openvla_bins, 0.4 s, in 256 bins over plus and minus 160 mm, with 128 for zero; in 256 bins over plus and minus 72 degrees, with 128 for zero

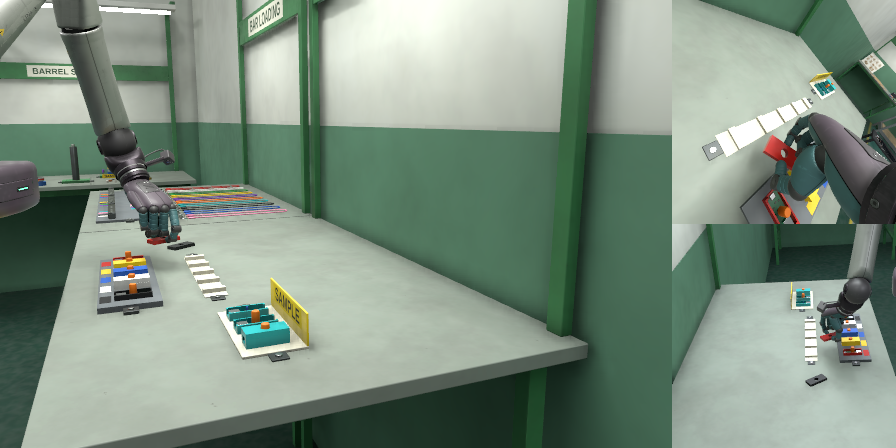R -358 41 1144, 2 98 20, 77 11 -63, 13, tips 18 27 107, 18 66 108, 6 45 63, -10 42 56, -22 41 51. Base. Camera 302, -1 -98 -19

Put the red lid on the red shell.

85 137 131 128 163 134 0 128 128 128 128 128 128 128 128 128 128 128 128 128 128 128 128 128 128
